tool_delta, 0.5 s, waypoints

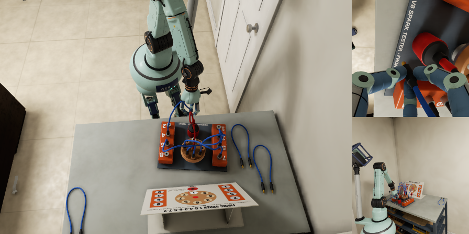R 68 1094 639, 0 96 -28, -27 -27 -92, 9, tips 0 -14 146, 11 7 146, -10 5 145. Base. Camera 1213, 0 87 49, 100 0 0

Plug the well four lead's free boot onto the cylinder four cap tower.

R583543473494484531496t500519489i478486484m522488485 B500500500
